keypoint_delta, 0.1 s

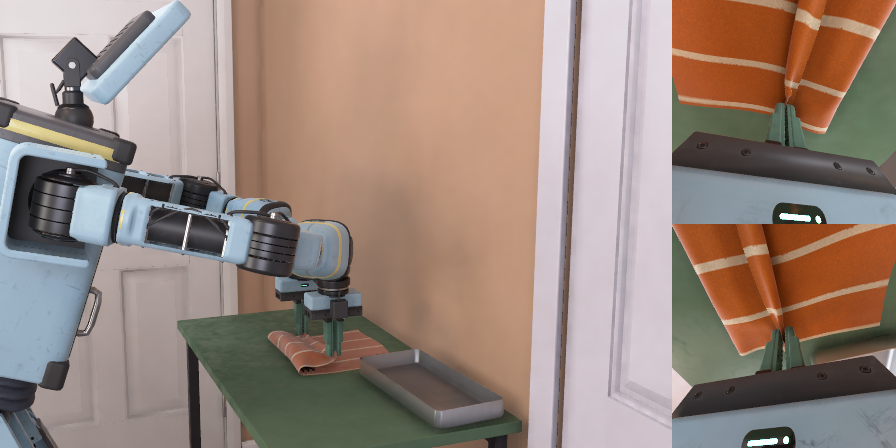R -6 542 1653, 0 100 0, 94 0 35, 6. L -78 551 1832, 0 100 -1, -94 0 -34, 2. Base. Camera 579, 0 17 99, 100 0 0

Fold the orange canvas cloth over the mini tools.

R496508498485500495513500506 L500500500489500496511500504 B500500500
